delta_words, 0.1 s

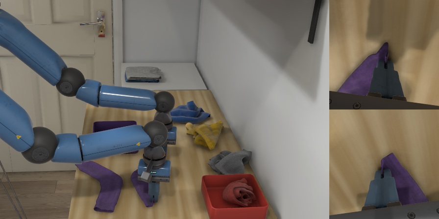R -6 796 1041, 1 100 0, -100 1 7, 3. L 18 796 1264, 1 100 0, 100 -1 -8, 3. Base. Camera 1590, 1 43 90, 100 -3 0

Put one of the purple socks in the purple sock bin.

R left 4 up 12 away 1 tipright 1 close 2 L left 2 up 13 tipright 1 close 3 B500500500
